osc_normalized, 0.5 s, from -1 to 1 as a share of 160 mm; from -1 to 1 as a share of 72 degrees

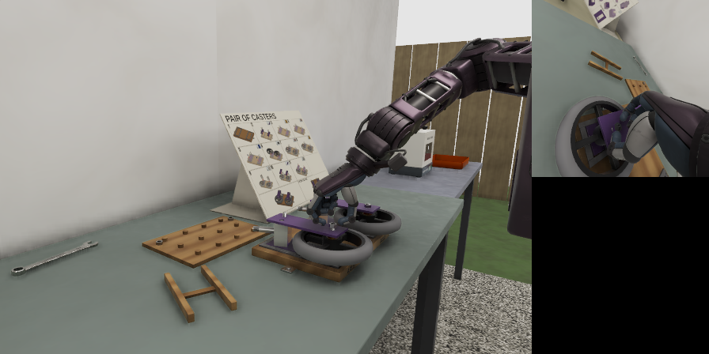R 419 -58 80, -1 -1 -100, 67 74 -1, 11, tips 14 23 91, 15 56 92, 6 36 61, -8 33 53, -18 33 49. Base. Camera 18 457 307, 73 -65 -21, -66 -75 1

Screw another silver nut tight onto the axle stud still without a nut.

[0.004, 0.008, 0.002, 0.003, -0.002, 0.382, 0.74, 0.000, 0.000, 0.000, 0.000, 0.000, 0.000, 0.000, 0.000, 0.000, 0.000, 0.001, 0.006, 0.000, 0.000, 0.000, 0.000, 0.000, 0.000]
